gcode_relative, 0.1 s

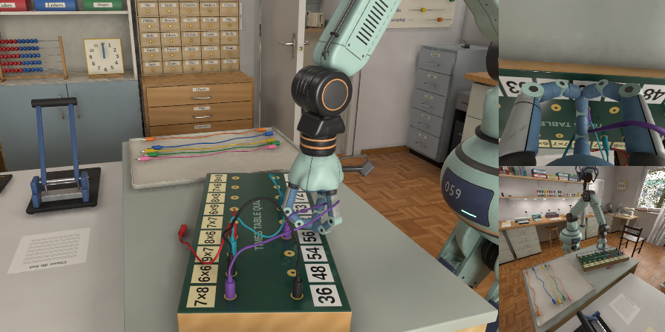R 478 85 51, 0 0 -100, 65 76 0, 1, tips 0 -10 132, 8 6 133, -5 2 130. Base. Camera 759 701 436, -24 -90 -37, -97 26 0

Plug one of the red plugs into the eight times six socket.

G91 G1 X3.1 Y-1.9 Z7.2 A0.0 B0.0 C0.0 S0.9
M100 (middle) -0.8 0.9 0.8
